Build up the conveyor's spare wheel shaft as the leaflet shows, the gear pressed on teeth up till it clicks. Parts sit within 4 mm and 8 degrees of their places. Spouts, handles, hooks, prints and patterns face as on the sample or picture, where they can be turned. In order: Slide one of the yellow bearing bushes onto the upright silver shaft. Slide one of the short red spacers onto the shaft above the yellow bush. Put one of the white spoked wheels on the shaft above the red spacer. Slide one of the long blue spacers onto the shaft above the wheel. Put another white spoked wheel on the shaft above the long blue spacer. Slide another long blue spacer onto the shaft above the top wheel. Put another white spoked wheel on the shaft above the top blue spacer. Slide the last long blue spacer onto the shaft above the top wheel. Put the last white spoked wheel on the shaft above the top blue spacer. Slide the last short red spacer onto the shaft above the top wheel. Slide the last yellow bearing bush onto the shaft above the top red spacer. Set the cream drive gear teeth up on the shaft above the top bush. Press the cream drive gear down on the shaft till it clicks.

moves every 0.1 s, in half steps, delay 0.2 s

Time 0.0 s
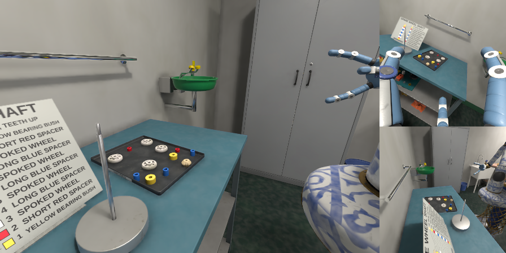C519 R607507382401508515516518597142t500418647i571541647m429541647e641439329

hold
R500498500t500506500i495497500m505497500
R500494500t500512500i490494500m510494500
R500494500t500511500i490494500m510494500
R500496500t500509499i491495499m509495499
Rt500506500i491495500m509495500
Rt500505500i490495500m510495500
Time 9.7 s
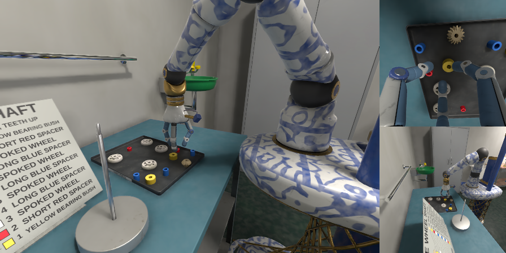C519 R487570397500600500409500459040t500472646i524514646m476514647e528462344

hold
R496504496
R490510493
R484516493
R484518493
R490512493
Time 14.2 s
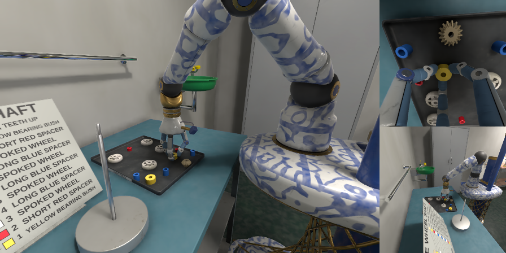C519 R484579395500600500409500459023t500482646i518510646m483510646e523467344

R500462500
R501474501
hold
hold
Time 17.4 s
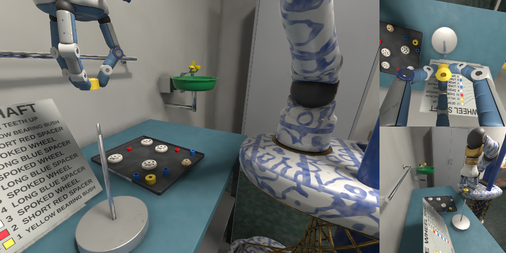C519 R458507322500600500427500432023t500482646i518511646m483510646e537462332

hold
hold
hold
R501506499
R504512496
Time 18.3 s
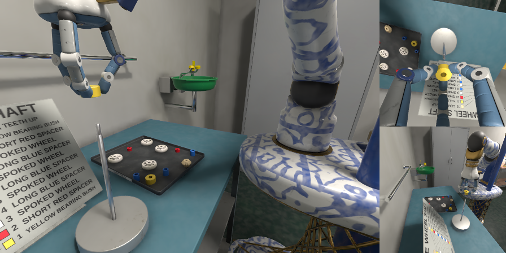C519 R459511321500600500426500432023t500482646i518510646m483510646e538462330

R503542497
R500542500e504510484
R501536501e501510484
R500530500
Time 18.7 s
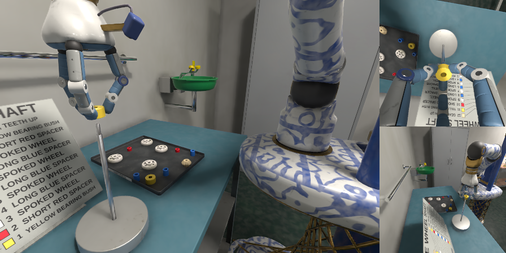C519 R460519320500600500426500432023t500482646i518510646m483510646e540462328

R500522500
R500516500i480489489m518489490
R500508500
hold
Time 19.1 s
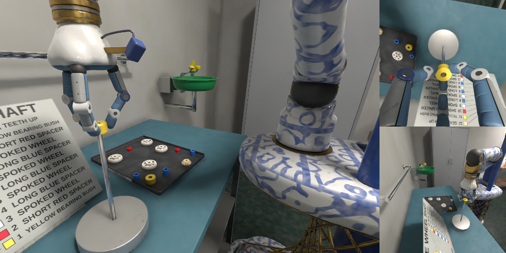C519 R459525320500600500426500432023t500482646i518510646m483510646e540464325

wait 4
R499502501
R499506501
R500508500
hold
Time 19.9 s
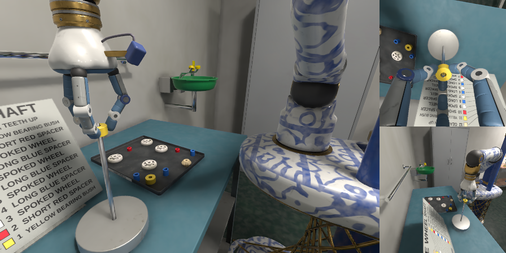C519 R459526320500600500426500432023t500482646i518511646m483510646e540464325

hold
hold
R501512501497500503500t501510496i485491492m515493493
R501524501494500506500t501507497i488493494m511495495
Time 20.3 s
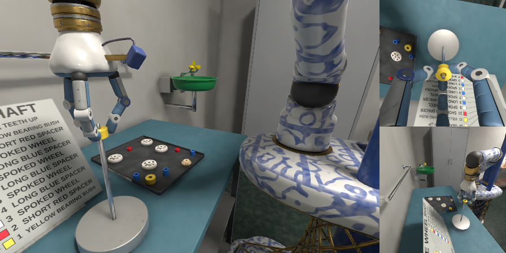C519 R459527320500600500426500432023t500482646i518511646m483510646e540465325

R501528501487498513500t501505498i490494495m509496496
R503528503482498521500t501504498i492496496m507497497
R506528503477500525500i493497497m505498498e544464507
R504532501476500527500t500503499m504498498e540464511
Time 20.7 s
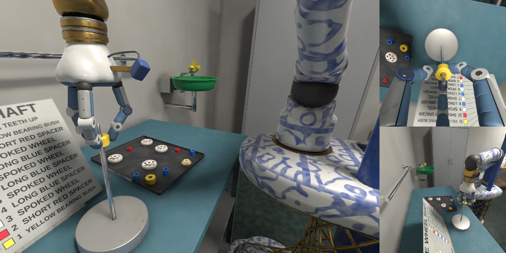C519 R459532320495600495427493432024t500481646i518510646m483510646e543462325

R504534501476500527500i494497497e532462521
R506534500474500528500e522462531
R504534499473498527500t500503499i495497498m504499498e513466538
R503536500476500524500
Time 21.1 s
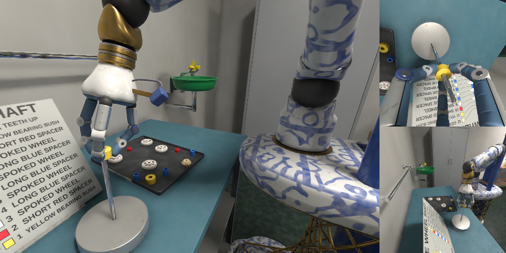C519 R460538321476594478431467436025t500480646i518511646m482510646e552454328

R501554499486500517500i497497499m504498499
R501574501
R500584500499500501500e460534483
R499584499t500501500i497499499m505497498e459542476
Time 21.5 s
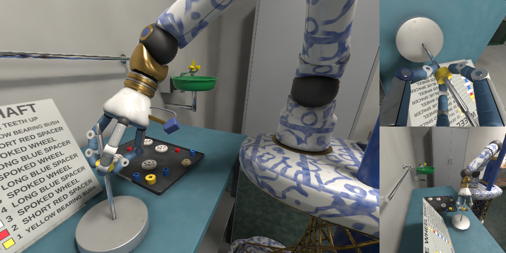C519 R460547321460584464438446443024t500481646i517510645m481511646e552449334

R500576500e462542479
R500564500i498500499m504498498e469538483
R500546500i499500500m501499500
R500526497t500499500i501500500m499500500
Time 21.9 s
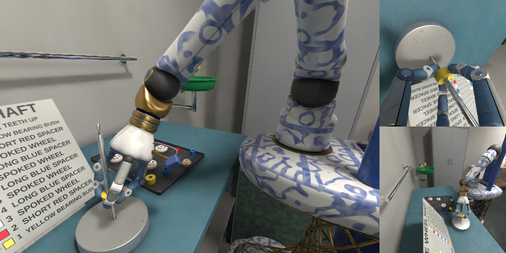C519 R460565321460584464438446443023t500482646i517510645m482511647e543457330

Ri501501500m498501500
R500494500t500497500i502501500m498501500
Rt500497500i503502500m498502500
Rt500496500i503502500m497502500
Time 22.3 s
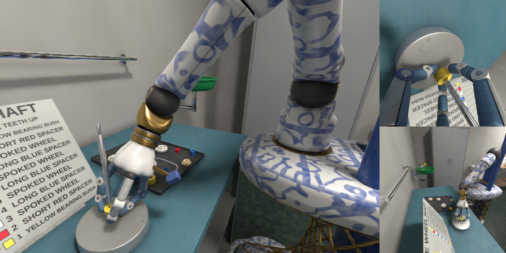C519 R460572321460584464438446443025t500481646i518510646m480511647e540461329

Ri502501500
hold
hold
hold
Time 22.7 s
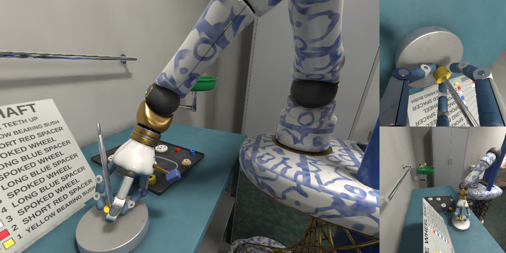C519 R460571321460584463438446443033t500477646i521512646m478513647e541461329

R514486511
R528468526
R539452543t500499500
R539448557t500502500i500500501m503498500
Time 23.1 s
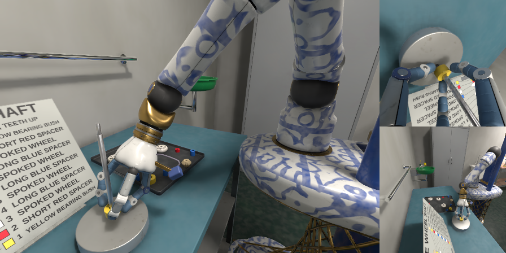C519 R462569322460584464438446443034t500476646i521512646m477514647e542459330

R518458578501502501500t500501500i499500500m503498499e517466537
R493474595504506501500t500503499i497498499m504497498
R474488599510512501500t500499500i501500500m500499500
R466494599514516503500t500502499i497498499m503498499
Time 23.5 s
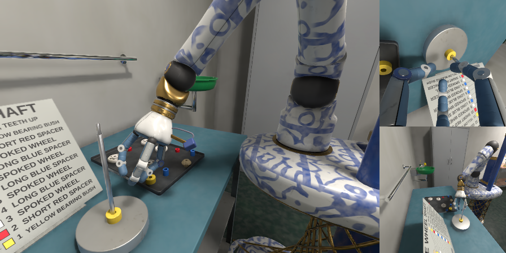C519 R467559337458584465438445443031t500477646i520512646m479512646e548450338

R461498597518518504500t500500501i500500501m500500501
R459500597523520500500t500501500i499500500m501500500e473522490
R459502595524520493500t500502500i498499500m503499500e466534480
R459504592524520485500t500501500i499500500m501500500e458546477
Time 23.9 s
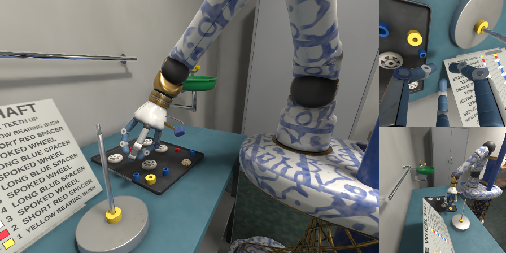C519 R460558359454586479433450445028t500478646i519511646m481511646e543451341

R459504592520520477500t500502499i497498499m503498499e442560484
R460504590514518472500t500499501i501501501m499501501e429568500
R461506586507516468500e421572525
R460510588503514466500e416574552
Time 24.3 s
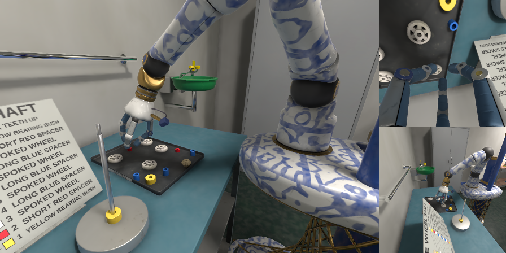C519 R451559379464593498420468449024t500480646i517510645m483510646e533460338

R460516590499512467500m499500500e416578577
R461522592496510470500e422582594
R467536583497508477500e437576596
R474546565497504486500e456566583
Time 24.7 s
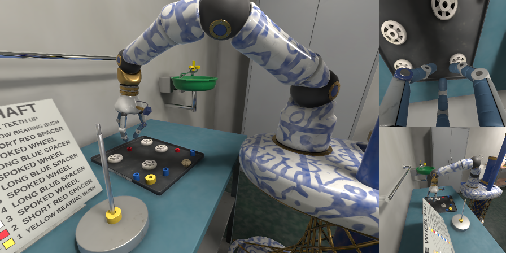C519 R443562399489599502410491457027t500478647i519511646m481511647e515477349

R484542538499502493500
R493532516
R497516503
hold
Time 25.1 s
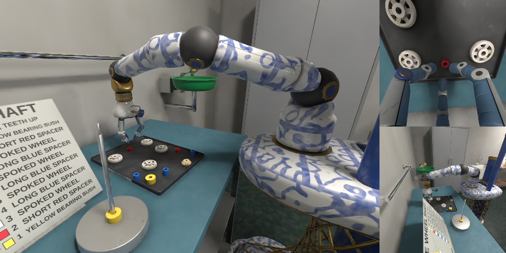C519 R439571410501600500408501460027t500478647i519511647m481511646e505492366

hold
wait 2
R499502499
R499506496
R499508493
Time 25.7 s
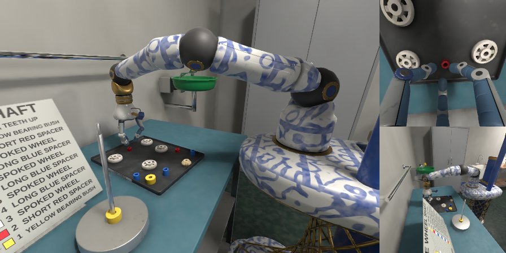C519 R439573411500600500408500460027t500478647i519511647m481511646e505492366

R499510493
R499520496
R500530497
R500526500
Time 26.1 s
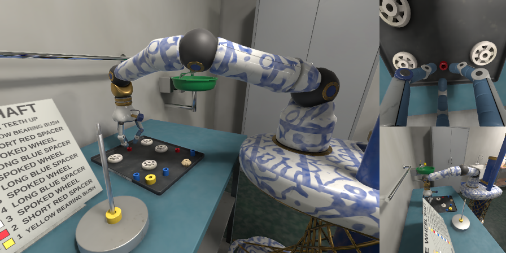C519 R438574409500600501408500460027t500478647i519511647m481511646e504493366

R500516500
R500508500
hold
hold
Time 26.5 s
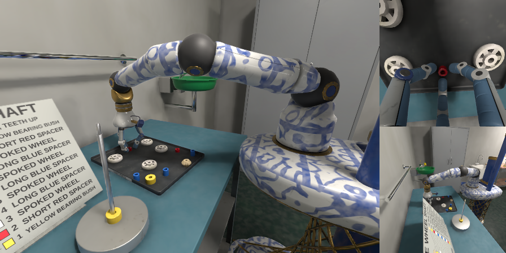C519 R438580409500600500408500460027t500478647i519511647m481511646e504496366

Rt500503500i498498500m502499500
Rt500506500i496497500m504498500
hold
Rt500506500i496498500m504498500
Rt500506500i496498500m504498500
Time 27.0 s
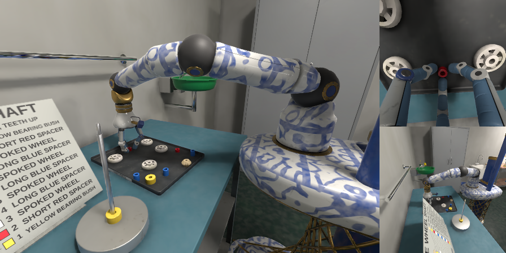C519 R438580409500600500408500460023t500481647i517510647m483510647e504496366

Rt500506500i496498500m504498500
Rt500501499i499499499m501499499
Rt500506496i491495495m509495495
Rt500512493i484491490m516490490
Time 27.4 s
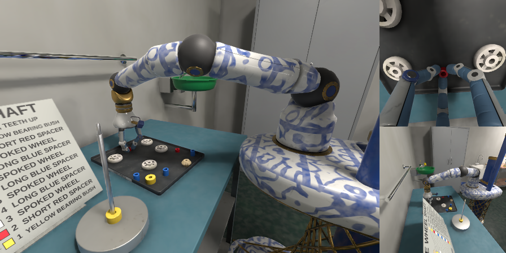C519 R438580409500600500408500460014t500487647i514508647m486509647e504496366

Rt500516491i480489487m520488487
R500498500
R500492500i482490489m520489487
R500482500
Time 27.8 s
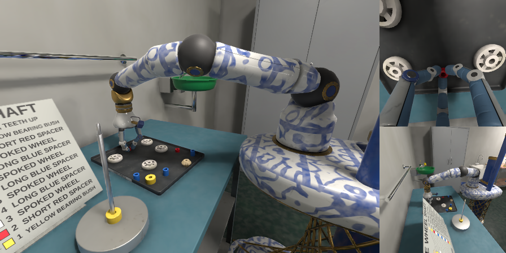C519 R438580409500600500408500460012t500488646i512507646m486508646e504496366

R500470500
R500462500
R501472501499500499500
hold
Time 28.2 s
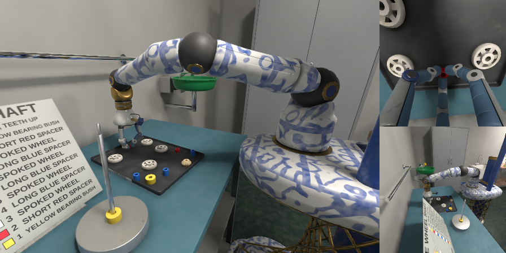C519 R438576409500600500408500460011t500489646i512506645m487508646e504494366

hold
hold
R503478486500500503500e506490477
R507458470501498507500e516466459
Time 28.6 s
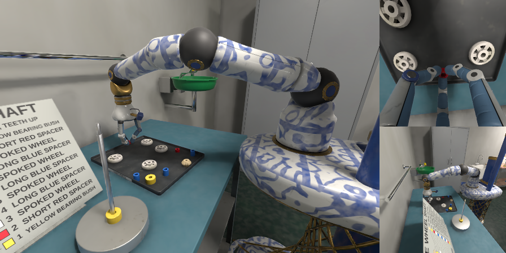C519 R438573409500600500408500460011t500489646i512506645m487508646e505492367

R513440448503496514500e534438435
R519432431504496521500i482492489m520488487e554420415
R523430424504494530500e571412413
R524434422503490534500e585412421
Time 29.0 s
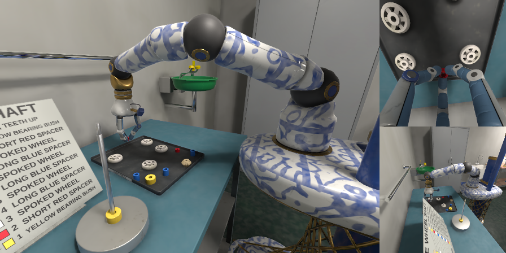C519 R439565403494600501409495459011t500489646i512506645m487508646e509485358

R523436424503488537500
R523438421503488534500
R524438419500488528500
R523438415498486524500e588442475
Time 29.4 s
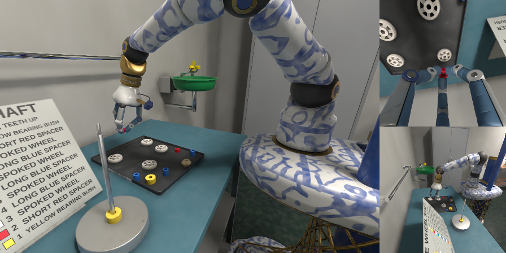C519 R443552388473596502414477454011t500489646i511507645m486507646e526466341

R523436415499486513500e575460476
R522436414499484499500e557478478
R517436415500484483500
R516438417500486472500
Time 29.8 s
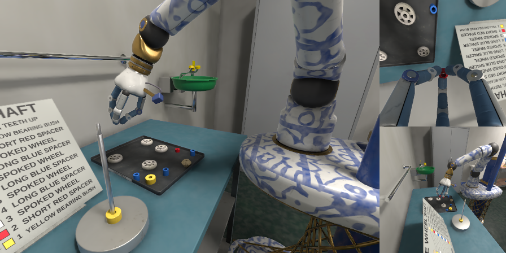C519 R448536368453588498427459445011t500489646i511507645m486507646e546453335

R516440417503488466500
R516444419506490463500
R516448417507490462500e460534489
R516452414507492462500e452540491
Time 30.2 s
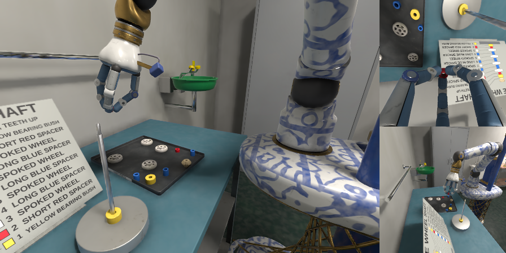C519 R453522349469595494428472437011t500489646i511507645m486507646e550453331

R517462412509494469500
R519474417506496477500
R516488436503498486500
R509500460
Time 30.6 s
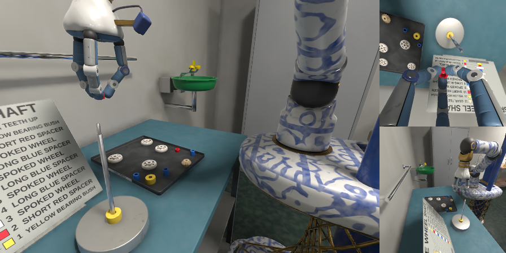C519 R457512330493600499427494431011t500489646i511507645m486507646e542460328

R504504482
R501502493
hold
hold
